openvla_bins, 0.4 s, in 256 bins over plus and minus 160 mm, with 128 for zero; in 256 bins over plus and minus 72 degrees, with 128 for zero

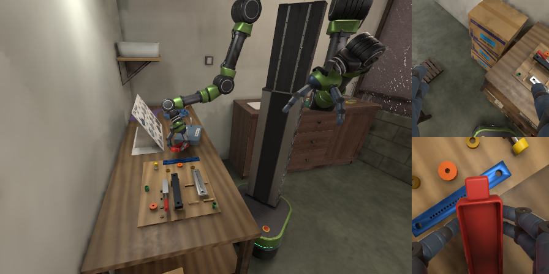R -165 60 1069, -11 98 19, -97 -15 21, 43, tips 0 -30 144, 12 31 146, -12 31 146. L 318 -71 565, -39 91 -11, -80 -28 52, 126, tips 0 75 145, 12 -74 147, -12 -74 147. Base. Camera 618, 2 -89 -45

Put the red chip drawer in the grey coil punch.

129 124 136 128 128 128 58 128 128 128 128 128 128 128 128 128 128 128 128 128 128 128 255 128 128 128 128 128 128 128 128 128 128 128 128
